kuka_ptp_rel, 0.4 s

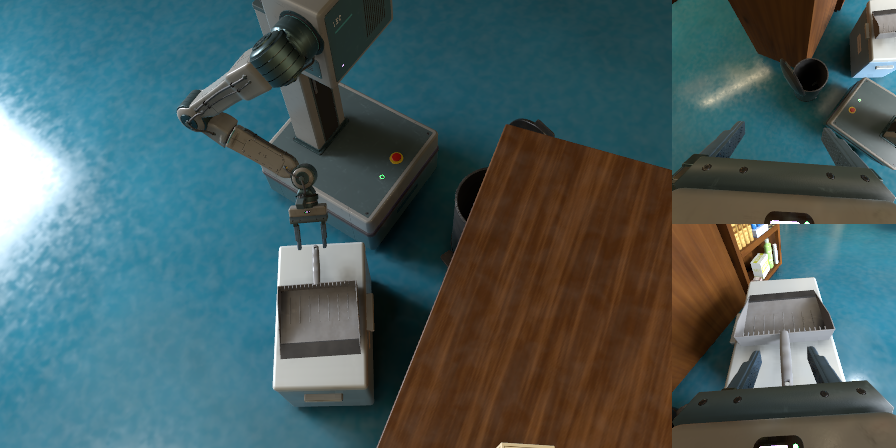R joints -49 16 120 -44 -55 87, 212 -435 448, 47 -61 -63, -79 -62 1, 65. L joints 13 112 126 -62 63 -27, 440 387 958, 34 -27 -90, -83 -54 -15, 110. Torso joints 495. Camera 891 -876 2113, -35 29 -89, 80 59 -13

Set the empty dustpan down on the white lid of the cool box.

END
